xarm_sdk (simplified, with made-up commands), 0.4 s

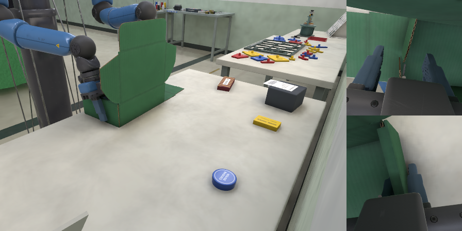R 444 -116 22, 33 0 -94, 1 -100 0, 15. L 432 147 105, 21 -3 -98, 0 -100 3, 60. Base. Camera 1028 -571 408, -50 73 -47, 81 59 4
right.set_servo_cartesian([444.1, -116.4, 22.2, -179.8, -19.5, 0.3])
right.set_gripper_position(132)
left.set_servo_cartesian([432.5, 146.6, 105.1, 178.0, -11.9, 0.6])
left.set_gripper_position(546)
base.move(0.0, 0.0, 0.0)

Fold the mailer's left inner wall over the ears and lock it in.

right.set_servo_cartesian([445.0, -118.6, 14.0, -180.0, -20.0, 0.1])
right.set_gripper_position(83)
left.set_servo_cartesian([425.0, 242.4, 87.8, 169.6, -1.7, 0.2])
left.set_gripper_position(545)
base.move(0.0, -0.3, 0.0)
